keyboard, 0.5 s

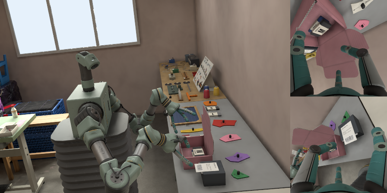R 124 723 1259, 74 57 35, -52 82 -25, 117, tips 0 -15 146, 80 46 142, -80 47 142. L 174 741 1629, 66 71 -25, 26 10 96, 117, tips 0 15 146, 80 -47 142, -80 -46 142. Base. Camera 934, -3 32 95, 99 11 0

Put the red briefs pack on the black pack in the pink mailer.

R> x1 L> a10 f11 w41 k31 q27 j21 x1
